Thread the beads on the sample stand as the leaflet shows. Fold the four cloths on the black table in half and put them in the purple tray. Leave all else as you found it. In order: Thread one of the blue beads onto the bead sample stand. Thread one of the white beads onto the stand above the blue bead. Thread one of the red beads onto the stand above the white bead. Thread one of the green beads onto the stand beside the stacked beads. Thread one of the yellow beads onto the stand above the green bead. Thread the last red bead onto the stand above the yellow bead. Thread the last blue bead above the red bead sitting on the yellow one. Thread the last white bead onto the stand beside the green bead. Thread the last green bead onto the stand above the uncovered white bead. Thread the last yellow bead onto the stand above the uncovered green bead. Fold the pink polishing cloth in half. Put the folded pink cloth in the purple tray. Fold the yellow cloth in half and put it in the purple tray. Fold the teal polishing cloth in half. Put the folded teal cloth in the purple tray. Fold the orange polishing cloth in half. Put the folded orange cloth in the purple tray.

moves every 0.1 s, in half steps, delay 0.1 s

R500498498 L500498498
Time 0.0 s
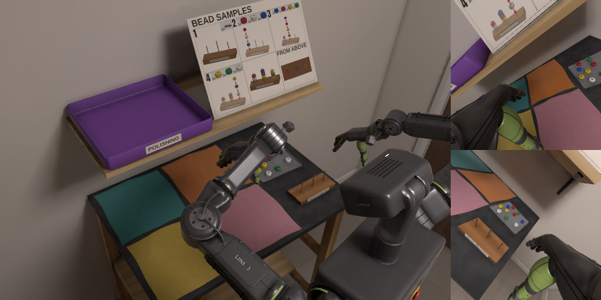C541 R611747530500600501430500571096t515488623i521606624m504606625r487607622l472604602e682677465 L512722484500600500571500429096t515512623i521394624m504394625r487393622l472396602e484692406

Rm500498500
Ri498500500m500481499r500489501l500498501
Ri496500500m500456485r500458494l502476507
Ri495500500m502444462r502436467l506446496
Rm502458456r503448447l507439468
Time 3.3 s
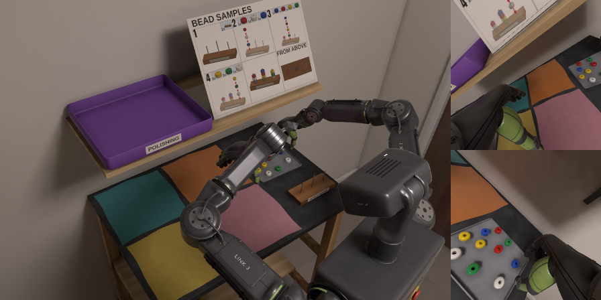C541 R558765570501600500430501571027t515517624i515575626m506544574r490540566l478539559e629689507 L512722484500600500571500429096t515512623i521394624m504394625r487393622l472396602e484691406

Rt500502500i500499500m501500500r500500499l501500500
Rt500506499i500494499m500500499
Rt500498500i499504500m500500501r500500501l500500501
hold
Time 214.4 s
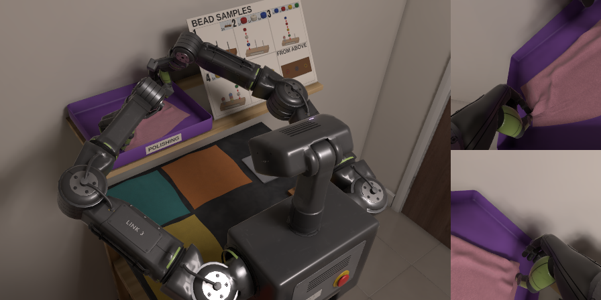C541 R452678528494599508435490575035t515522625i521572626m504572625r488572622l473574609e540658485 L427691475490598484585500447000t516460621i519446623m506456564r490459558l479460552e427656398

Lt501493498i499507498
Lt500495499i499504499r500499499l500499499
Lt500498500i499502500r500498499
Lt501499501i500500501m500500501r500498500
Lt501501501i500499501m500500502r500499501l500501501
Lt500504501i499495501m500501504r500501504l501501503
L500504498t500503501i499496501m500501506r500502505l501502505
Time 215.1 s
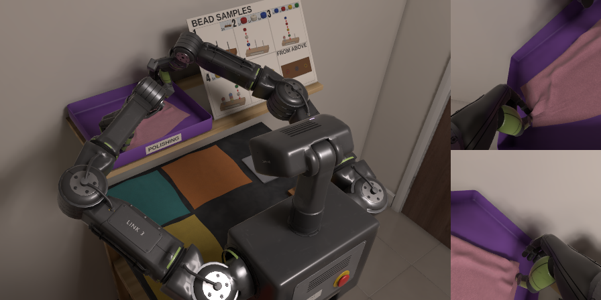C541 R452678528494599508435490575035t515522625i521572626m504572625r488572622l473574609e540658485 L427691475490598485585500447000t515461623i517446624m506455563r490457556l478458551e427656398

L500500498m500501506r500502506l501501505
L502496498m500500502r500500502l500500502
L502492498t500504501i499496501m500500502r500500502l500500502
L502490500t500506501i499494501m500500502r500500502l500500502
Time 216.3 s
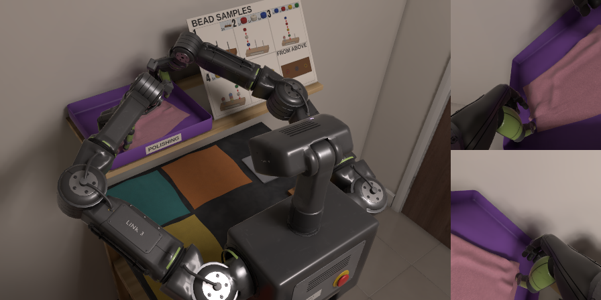C541 R452678528494599508435490575035t515522625i521572626m504572625r488572622l473574609e540658485 L427687475490598486582500443016t515475625i515431625m507456574r490460566l479461560e427655397

L502476502507526495500
L501474504505530495500
L501474504505528495500
L502476502505526495500
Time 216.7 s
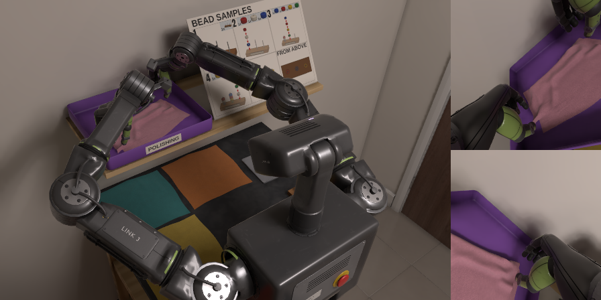C541 R451678528494599508435490575035t515522625i521572626m504572625r488572622l473574609e540658485 L427682476492599491569500428017t515476624i515431625m507456575r490460566l479461560e425656392

L502480502505522495500
L502484502505516497500
R504498499
L504496499500502500500
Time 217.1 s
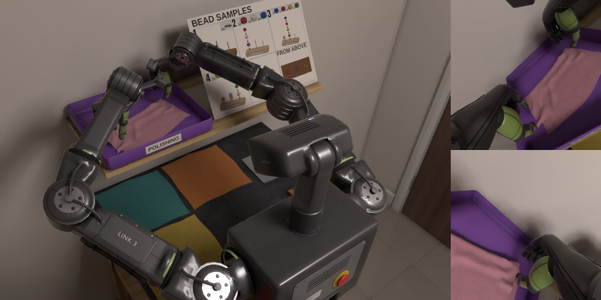C541 R451678528494599508435490575035t515522625i521572626m504572625r488572622l473574609e540658485 L426678477494600496557500418017t515476624i515431625m507456575r490460566l479461560e423657389

hold
hold
hold
R508502490498496500500t500502500i500499500r500498500l500498500 L505494493502504498500
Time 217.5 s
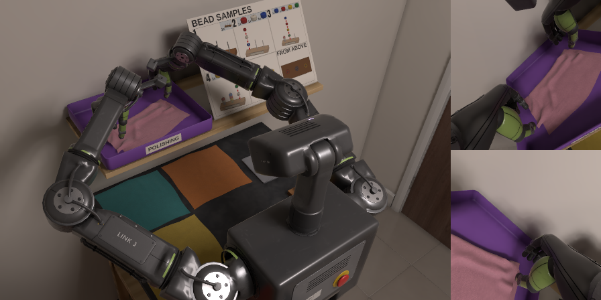C541 R451678528494599508435490575035t515522625i521572626m504572625r488572622l473574609e540658485 L426678477494600496556500417017t515476624i515431625m507456575r490460566l479461560e423657389

R513506481496492499500t500508498i500495499m500498499r500494500l500494500 L505490485504508497500
R519510472495486497500t500505500i500494500m500496500r500495500l500495500 L505486475505514497500
R523514461493480495500t500504500i500495500m500496500r500495500l500495500e531502520 L505482464505518495500
R523520463491480496500t500502501i500496501m500496501r500496500l500496500e529506521 L508480458505520495500
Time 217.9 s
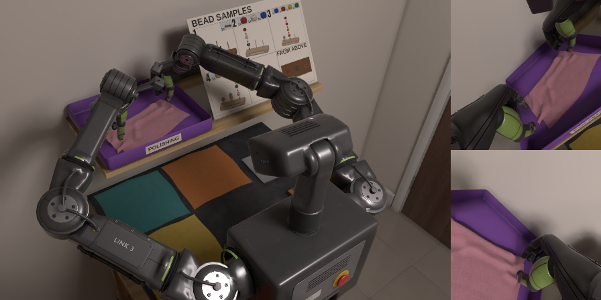C541 R454681524495600505429493570026t515527624i521567625m504569625r488567622l473569609e544659487 L427676473496600499549501413017t515476624i515431625m507456575r490460566l479461560e421658385

R520522469493484495500t500503500i500497500m500496500e520510516 L509480455507520496500
R515524481495492495500t500504499i500497499m500499500 L509480455506520499500
R510524490495496495500t501511497i500493498m500497499 L511480455504518499500
R509522494t500499500i500499500m500501500 L512482457504516501500
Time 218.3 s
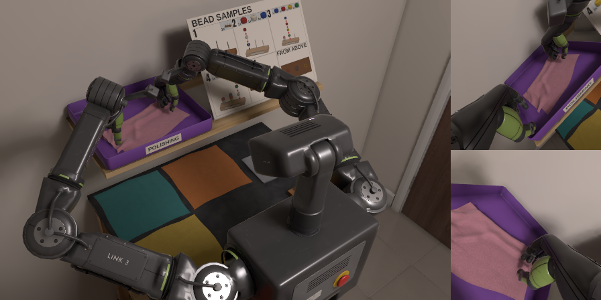C541 R457687518499600499422500563016t516533623i521562625m504566625r488564622l473566609e549661491 L429672462499600505534505406017t515476624i515431625m507456575r490460566l479461560e417662373

R509520496497498496500t500503500i500498500m500498500 L513486461502514502500
R508516498t500507498i500497499m500497499 L512486469502510502500
R504510499t499497501i500502501m500498501 L510490480500506502500
Rm500500501 L506494491500504500500
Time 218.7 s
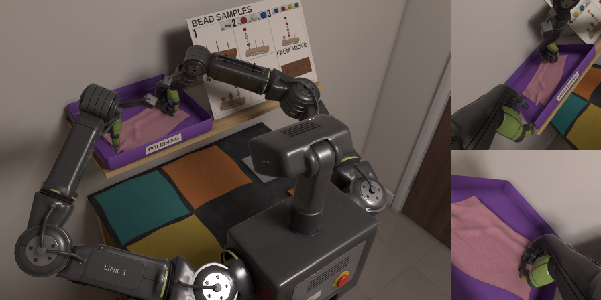C541 R458690517500600498422502562008t516537623i521559624m504563624r488564622l473566609e550662492 L430670456498600507527507404017t515476624i515431625m507456575r490460566l479461560e416663368

R504504499i500505502
Ri500505501
Ri500505501
Ri500506501m500501501
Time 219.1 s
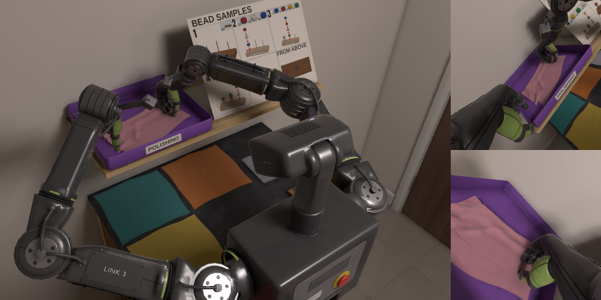C541 R458690517500600498422501562015t515531624i521561625m504563625r488564622l473566609e550662493 L430669455499600507525507404017t515476624i515431625m507456575r490460566l479461560e416663368

hold
Rt501498500i501506501
R505506497500504498500m500502501
R507506495500506498500
R512506487498508500500 L504498499
R515506483498512500500t500501500
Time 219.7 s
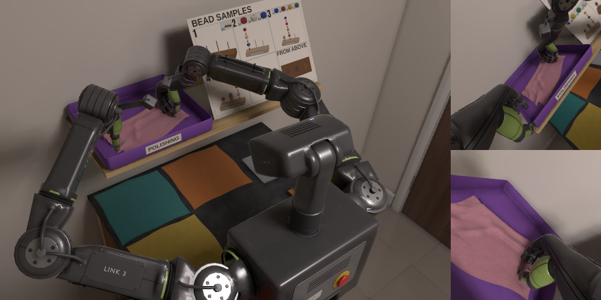C541 R458690517500600498423501564020t515530624i521564625m504564625r488564622l473566609e550662492 L430669455499600507526507404017t515476624i515431625m507456575r490460566l479461560e416663368

R516506480500514498500
R518506478500516498500t500503499i500498499m500499500r500495500l500495500
R518506478498516498500t500507498i500495499m500498499
R518506478498516498500t500509498i500494499m500497499
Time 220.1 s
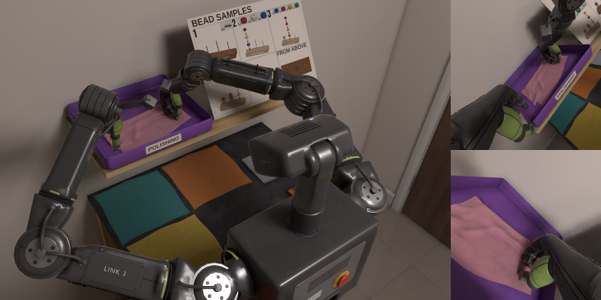C541 R461690513499600499430501571019t516531624i521565625m504565625r488563622l472565609e553660493 L431669455499600507526507404017t515476624i515431625m507456575r490460566l479461560e416663368

R518506480500514498500t501510498i500494499e505486497
R516504480500514498500m500498500
R513504485498510498500t500502500r500499500l500499500
R508504490498506498500t499498501i500500501r500498500l500498500
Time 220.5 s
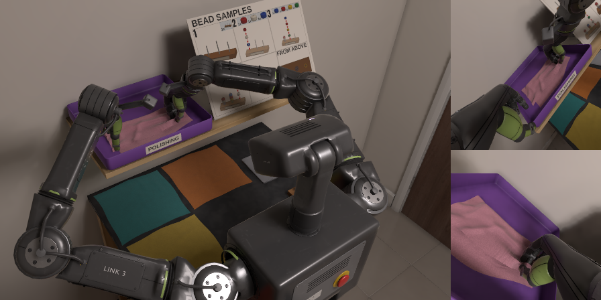C541 R464690508500600498438501578004t516541622i521558624m504561624r488559622l472561609e555657492 L430669455499600507526507404017t515476624i515431625m507456575r490460566l479461560e416663368

R507504495t499496501i500501501m500500501
R505504497500502500500t499496501r500498500l500498500
Rr500498500l500498500
Rt500497501
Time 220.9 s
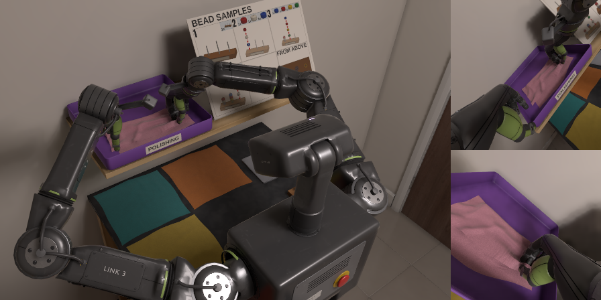C541 R465690507499600498440501580006t515538623i521558625m504560624r488557622l472559609e555657492 L430669455499600507526507404017t515476624i515431625m507456575r490460566l479461560e416663368

Ri500502501
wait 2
R502498500
R502488500
R504472497502500502500
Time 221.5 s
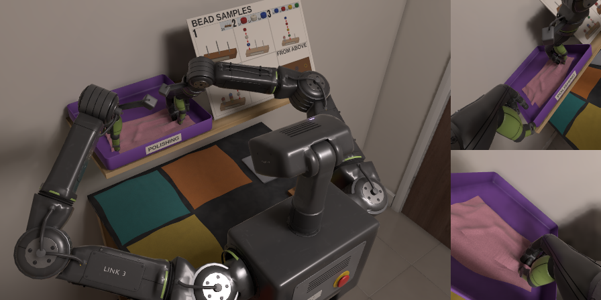C541 R465690507500600498440502580009t515536624i521559625m504560625r488555622l472557609e555657492 L431669455499600507526507404017t515476624i515431625m507456575r490460566l479461560e416663368

R504458497
R507450493505498503500t500498501i500501500m500501501r500502500l500502500
R508450490505496503500t500494501i500504500m500504501r500508500l500508500
R510450488505494503500t500491500i500508500m500507500r500512500l500510500
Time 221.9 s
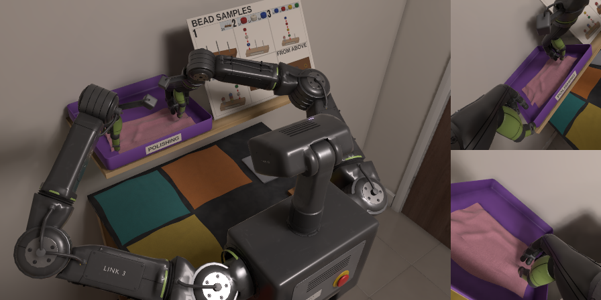C541 R465682507498600500440499580010t515535624i521560625m504561625r488556622l472558609e555654491 L430669455499600507526507404017t515476624i515431625m507456575r490460566l479461560e416663368

R509458486504492501500t500494500i500505500m500504500r500509500l500509500
R508468488504492501500t500494500i500506500m500505500r500508500l500508500
R506478491504494501500r500504500
R505488495
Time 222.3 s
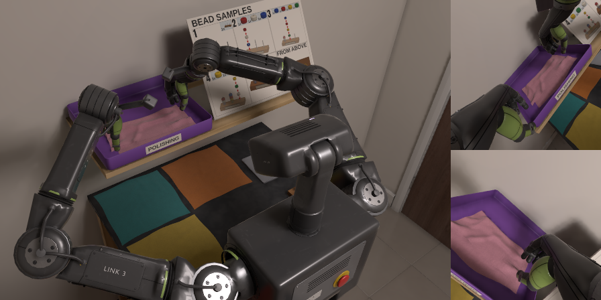C541 R466673504497600504435495576026t515526624i521568625m504567625r488568622l472570609e557650489 L430669455499600507526507404017t515476624i515431625m507456575r490460566l479461560e416663368

hold
R504498499
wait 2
Lt500501500i500498500
Lt499508501i500489502m499501510r500501505l500500501
Lt499521502i501480502m498486534r499499524l501503513
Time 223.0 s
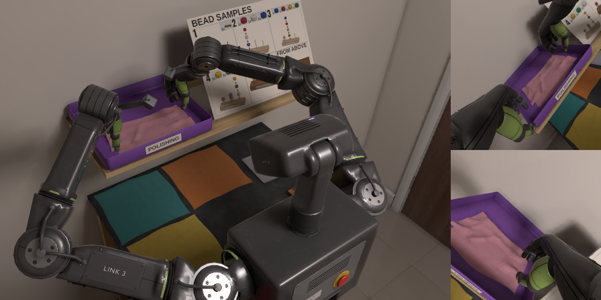C541 R466672504497600504435495576029t515525625i521569625m504569626r488570622l472572609e557650489 L430669455499600507526507404017t515476624i515430625m507456575r490460566l479461560e416663368

Lt500530499i503470499m497456547r497473550l499491537
Lt501528497i505476497m498442538r497442549l494459547
Li505484497m500458517r499441530l492438530
Lm500478501r500457506l494448507
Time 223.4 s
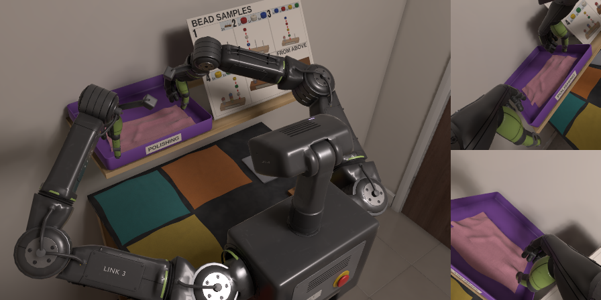C541 R466672504497600504435495576029t515525625i521569625m504569626r488570622l472572609e557650489 L430669455499600507526507404078t515504625i518401626m504420623r488438616l478453598e416663368

Lm500489499r500484498l499474494
Lm500492500r500492498l500489495
hold
Lr500497500l499494497
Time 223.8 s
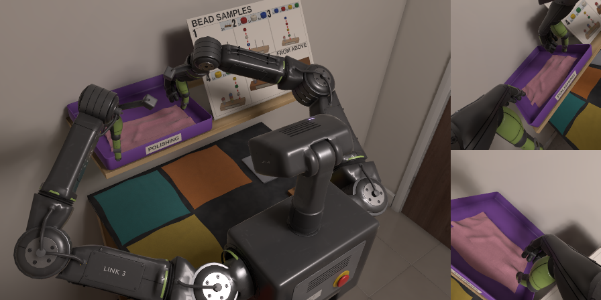C541 R466672504497600504435495576029t515525625i521569625m504569626r488570622l472572609e557650489 L430669455499600507526507404096t515512623i521394624m504395625r487396622l473402606e416663368

R507498493t500496500i500503500m500504500r500503500l500503500e504494497 L505498497t500495502i500501500m500501500r500504500l499500500
R514498479e512490498 L509498492t500489503i500503501m500503500l500501501
R527496462502500502500t500492500i500508500m500508500r500508500l500508500 L515498483t500491501i500507501m500508500r500508500l500506503
R539498441t500492500i500508500m500508500r500508500l500508500 L524502475502500502500i500513501m500512500r500511500l501508504
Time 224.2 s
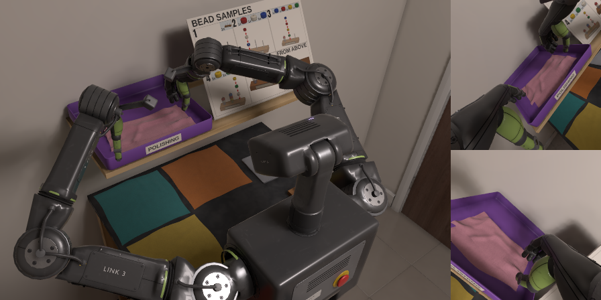C541 R467672502497600504435495576034t515522625i521572625m504572626r488572622l472574609e558649488 L431669455499600507526507404096t515508624i521396625m504395625r488397621l472398604e416663367

R545496428503500504500t500493500i500507500m500507500r500508500l500507500 L529506470t499492499i500513500m500512500r500513500l501511504
R544498424t500492500i500507500m500507500r500508500l501505500 L528512468t499490500i500511500m500512500r500512500
R540504427e521482494 L527520470t500496500i500501500m500501500r500504500l500503501
R534516436l501503500 L524532475t501483500i500508500m500505500r500504500l500503501
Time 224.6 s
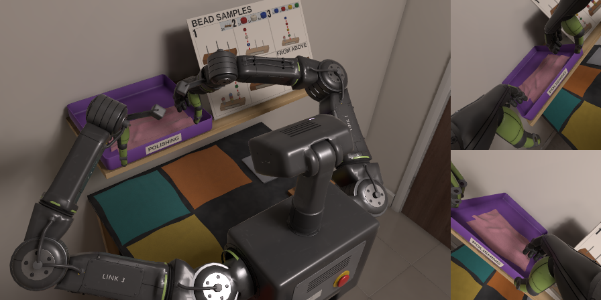C541 R475672487495600507435491576052t515514625i521580626m504581626r488582622l472583609e565646489 L436671449498600508526508404072t515497624i521411625m504409625r488411621l473410609e415665362

R527538444l500503500 L520548478t500499500i500501500m500501500e496520468
R522566449m500501500 L517570482t501485499i500509500m500506500e495528464
R520588457498500498500 L517586484t500504500i500501500l500501500
R514596469498500498500 L513592485498500498500
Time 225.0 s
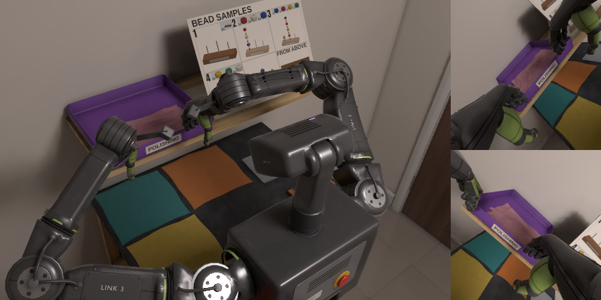C541 R481681474495600506435492576059t515510625i521584626m504584626r488585622l473587609e567645489 L440682444498600508526508404059t515488625i521415626m504412625r488415621l473413610e414669356

R510596480 L508592488
R505592487498500498500e482530512 L505590493498500500500
R504590491 L505590495498500500500
R505592495500500498500 L505590495
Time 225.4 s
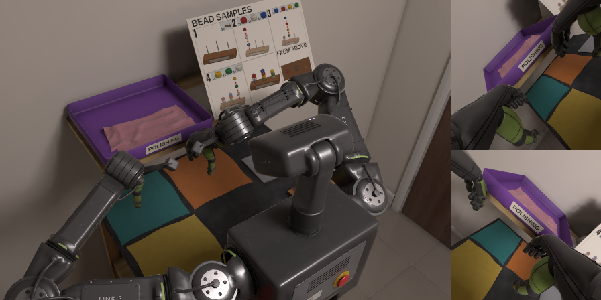C541 R483702469496600505435493576059t515510625i521584626m504584626r488585622l473587609e564652492 L441703441499600507526507404060t515491625i521416626m504415625r488415621l473413609e413678350

R505592495500500498500 L505590493498500500500
R505592493498500498500 L505592493e500526482
R507590493498500498500 L507590493498500498500e501518485
R510590488497500496500 L510588488496500499500e501522494
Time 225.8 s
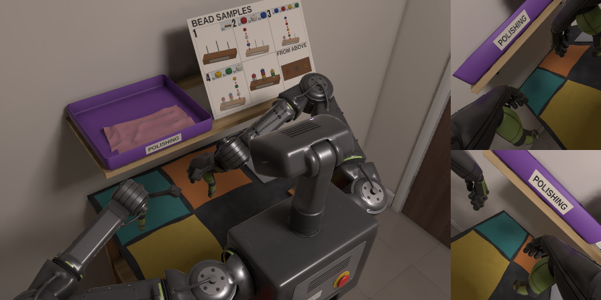C541 R483723467497600504435495576059t515510625i521584626m504584626r488585622l473587609e559661496 L442724440499600505526505403060t515491625i521416626m504415625r488415621l473413609e413685346

R511590485495500497500 L511588485494498499500
R513590485495500497500e475550505 L512590487496498499500
R512590487e476550505 L512590489496500499500
R509588492e476556501 L509588492
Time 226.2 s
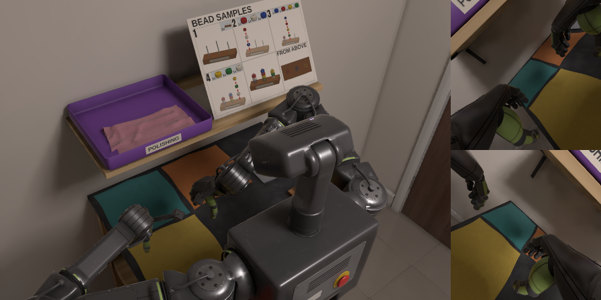C541 R485744464500600501435499576059t515510625i521584626m504584626r488585622l473587609e553672497 L444745437500600501526501404060t515491625i521416626m504415625r488415621l473413609e413690345

R507588495e480560502 L507588495
R505582495e482558500 L505582495
R505570495498500500500e490556500 L504570497
R504550499e498554502 L504550499
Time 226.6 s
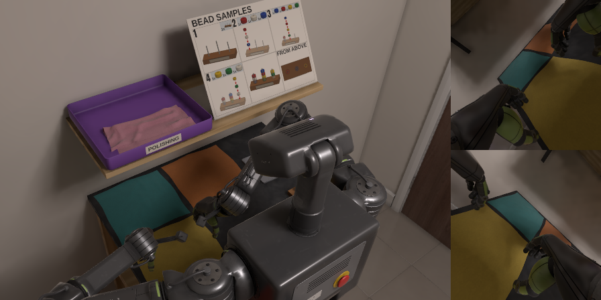C541 R486764463500600500435500576059t515510625i521584626m504584626r488585622l473587609e548685497 L445765435500600500526500403060t515491625i521416626m504415625r488415621l473413609e413697348

R502530500500500500500e504546501 L502530500
R502512500e504528501
L502500500
hold
